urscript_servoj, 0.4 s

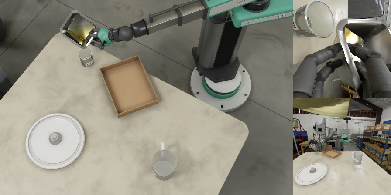R joints 81 115 146 -44 -50 63, 66 -908 1060, -43 -72 -55, -38 -41 83, 0, tips 19 -5 146, 18 9 146, -18 9 146, -18 -6 145. Torso joints 866. Camera 1253 -862 2738, -42 9 -90, 23 97 -1
servoj([1.4070, 0.115, 0.146, -0.7749, -0.8787, 1.1069])
rq_move(255)
set_thumb([0.019, -0.005, 0.146])
set_index([0.018, 0.009, 0.146])
set_middle([-0.018, 0.009, 0.146])
set_ring([-0.018, -0.006, 0.145])
set_torso([0.866])

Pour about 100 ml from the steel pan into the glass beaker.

servoj([1.3863, 0.116, 0.148, -0.8791, -0.9137, 1.0978])
set_thumb([0.019, 0.009, 0.139])
set_index([0.018, -0.024, 0.124])
set_middle([-0.018, -0.018, 0.131])
set_ring([-0.018, 0.019, 0.131])
